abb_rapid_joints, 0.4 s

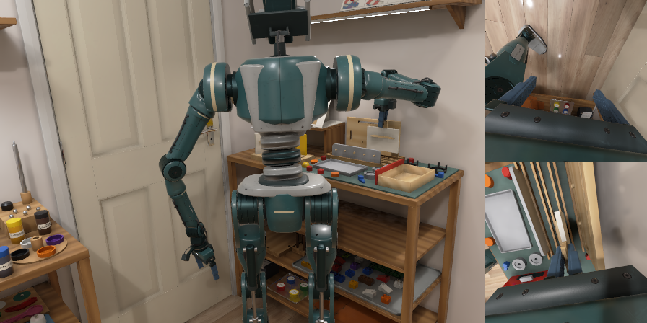R joints 60 65 -52 85 -100 94 -33, 487 -433 1039, 7 8 -99, 74 -67 0, 9. L joints -9 35 -55 52 -130 10 148, 130 327 514, 14 -14 -98, 72 70 0, 110. Torso joints 491. Base. Camera -1256 -23 1387, 95 12 -28, 11 -99 -6
T_ROB_R: MoveAbsJ [59.6,65.3,-51.6,84.8,-99.8,94.0,-33.3], vmax, fine, tool0;
T_ROB_R: g_MoveTo 8.8;
T_ROB_L: MoveAbsJ [-9.5,34.9,-54.8,52.2,-129.9,10.1,147.6], vmax, fine, tool0;
T_ROB_L: g_MoveTo 110.0;
Set_torso [490.9];
Set_base [0.0,0.0,0.0];

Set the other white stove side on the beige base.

T_ROB_R: MoveAbsJ [64.2,64.4,-48.0,96.3,-94.9,101.3,-9.6], vmax, fine, tool0;
T_ROB_R: g_MoveTo 0.0;
Set_base [0.1,0.2,0.0];
